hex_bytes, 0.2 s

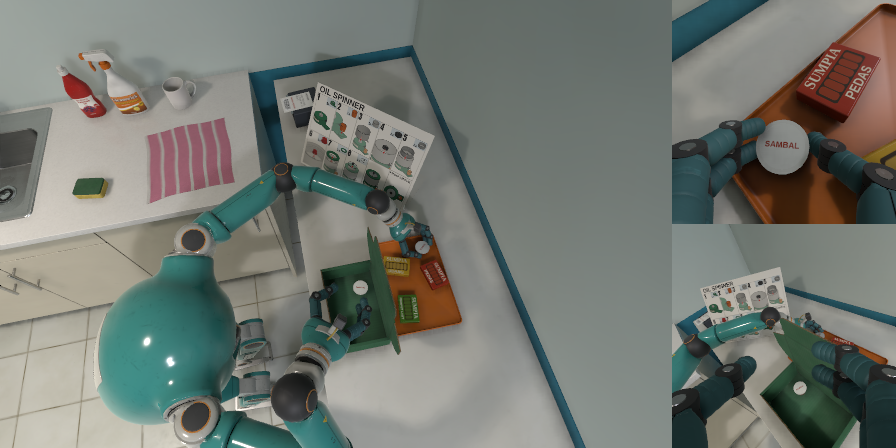R -12 775 231, 36 46 81, 84 22 -49, 48, tips 0 -33 146, 12 32 146, -12 32 147. L 225 1139 502, 63 71 -31, -57 15 -81, 35, tips 0 27 145, 12 -24 146, -12 -26 147. Base. Camera 1164, -4 89 46, 100 4 0

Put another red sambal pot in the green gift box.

8008008008008008009D7800800800800800800800800800800800800800800800D7B8007EB7F58008008008008027F4800800800
